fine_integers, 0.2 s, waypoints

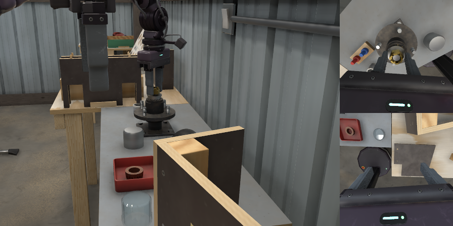R 390 -323 300, 0 0 -100, 14 -99 0, 110. L 538 225 134, 0 0 -100, -65 -76 0, 39. Base. Camera 414 -759 382, 16 94 -31, 99 -17 1
39005,-32282,29994,-31330,-2195,63,11000,53805,22503,13435,29489,-10802,15,3874,0,0,0

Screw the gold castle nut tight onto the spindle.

39010,-32295,29988,-31327,-2194,61,11000,53803,22481,13448,31190,-3757,2,1574,10,2,3
